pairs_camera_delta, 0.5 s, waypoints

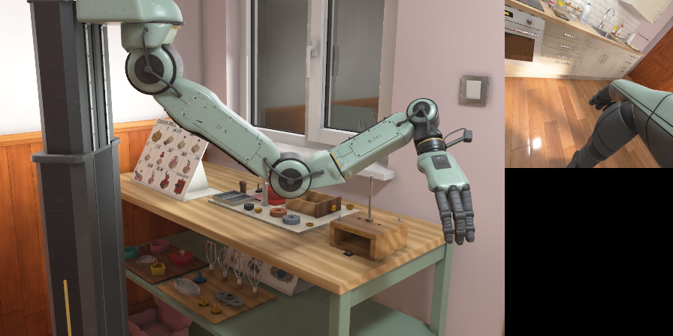R 446 125 1129, 13 97 20, -4 21 -98, 115, tips 19 -13 148, 27 125 149, 5 126 150, -16 126 145. Base. Camera 573, 0 -97 -23

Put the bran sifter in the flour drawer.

position x=+0 y=+25 z=+6 index index_x=+0 index_y=+0 index_z=+0 ring ring_x=+0 ring_y=+0 ring_z=+0
